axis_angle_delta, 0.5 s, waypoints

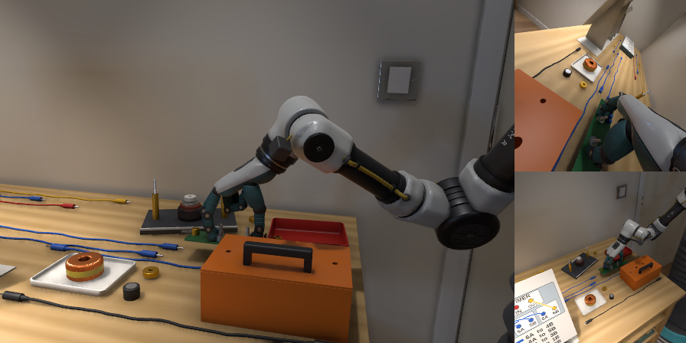R 467 -359 878, 0 0 -100, 97 -24 0, 61, tips 15 10 125, 24 85 126, 6 87 125, -10 41 60, -21 40 54. Base. Camera 454 262 1138, -4 -97 -23, -100 3 3

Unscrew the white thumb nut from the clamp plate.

position: 0.2 -0.5 0.3; rotation: 0.03 0.02 -1.00 2.5; gripper: 4.4; thumb: 0.0 1.4 -0.1; index: -0.1 -0.8 0.0; middle: 0.0 -0.7 -0.1; ring: -0.1 0.0 0.2; little: 0.1 0.0 0.2
base: 0.0 0.1 0.0
